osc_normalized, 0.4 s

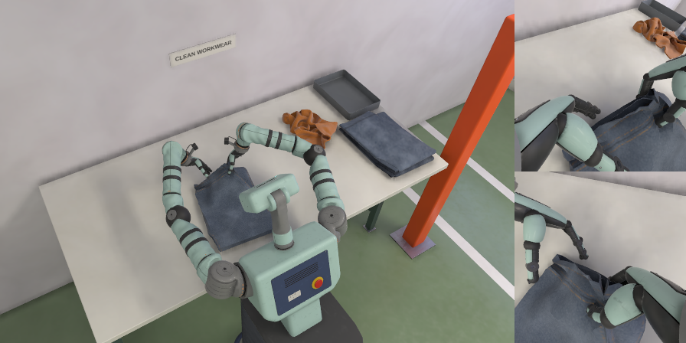R 605 -46 99, -50 55 -67, 73 -14 -67, 18, tips 16 31 102, 17 72 108, 3 52 107. L 652 30 89, -72 -40 -57, -70 42 58, 81, tips 12 10 103, 18 -88 105, 3 -89 106. Base. Camera -530 550 1554, 56 -36 -75, -52 -86 3

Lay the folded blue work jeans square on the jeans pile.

[-0.008, 0.001, 0.009, 0.000, 0.000, 0.000, 0.93, 0.000, 0.000, 0.000, 0.000, 0.000, 0.000, 0.000, 0.000, 0.000, 0.003, -0.005, -0.142, -0.075, 0.029, -0.077, -1.00, 0.000, 0.000, 0.000, 0.000, 0.000, 0.000, 0.000, 0.000, 0.000, 0.000, 0.000, 0.000]
